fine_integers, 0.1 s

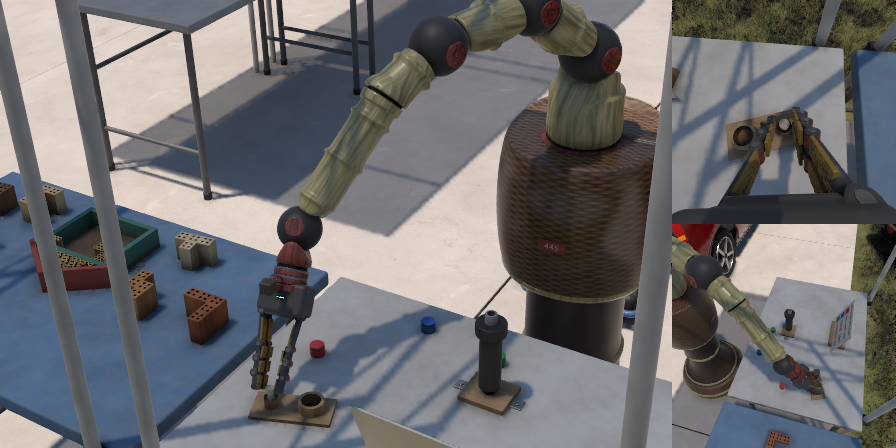R 851 -292 863, 59 7 -81, 11 -99 -1, 26. Camera 2031 597 2070, -73 -45 -52, -50 86 -5
85108,-29171,86258,-29425,-1666,-9637,2604

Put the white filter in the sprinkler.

85029,-29204,86245,-29426,-1667,-9634,1100
